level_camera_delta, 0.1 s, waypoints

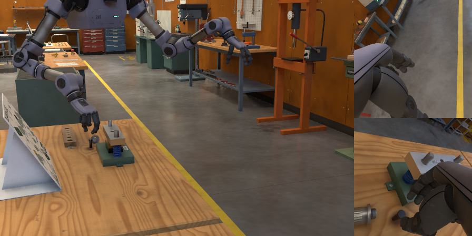R -376 492 1754, 0 100 0, 84 0 -54, 32, tips 15 23 124, 23 70 126, 5 70 125, -11 40 66, -27 37 59. L 313 279 2260, 0 100 0, -80 0 59, 96, tips 15 12 123, 26 -105 124, 5 -106 125, -16 -106 122, -40 -102 103. Base. Camera 571, 0 25 97, 100 1 0

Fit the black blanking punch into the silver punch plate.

R501517499500500500496t500503499i500497500m500499500r500500500l500500500 L500500500 B500500500
